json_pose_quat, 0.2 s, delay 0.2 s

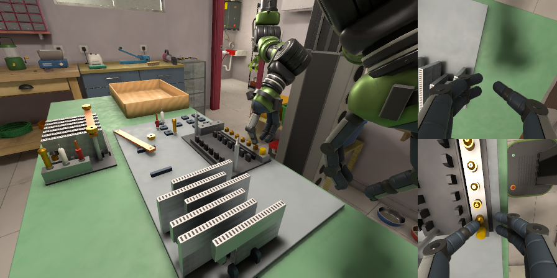R 390 126 75, 1 0 -100, -100 0 -1, 24, tips 0 -21 145, 12 20 147, -12 20 147. L 523 418 178, 0 0 -100, -16 99 0, 16, tips 0 17 145, 12 -16 146, -12 -16 146. Base. Camera 804 479 348, -48 -74 -47, -85 53 2
{"right": {"position": [0.390, 0.126, 0.075], "rotation": [0.007, -0.707, 0.707, -0.003], "gripper": 0.024, "thumb": [0.000, -0.021, 0.145], "index": [0.012, 0.020, 0.147], "middle": [-0.012, 0.020, 0.147]}, "left": {"position": [0.523, 0.418, 0.178], "rotation": [0.001, 0.082, -0.997, -0.001], "gripper": 0.016, "thumb": [0.000, 0.017, 0.145], "index": [0.012, -0.016, 0.146], "middle": [-0.012, -0.016, 0.146]}, "base": [0.000, 0.000, 0.000]}

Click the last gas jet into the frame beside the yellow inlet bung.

{"right": {"position": [0.382, 0.125, 0.064], "rotation": [0.002, -0.707, 0.707, 0.001], "gripper": 0.025, "thumb": [0.000, -0.022, 0.145], "index": [0.012, 0.021, 0.147]}, "left": {"position": [0.523, 0.419, 0.178], "thumb": [0.000, 0.017, 0.146], "index": [0.012, -0.016, 0.147], "middle": [-0.012, -0.016, 0.147]}}
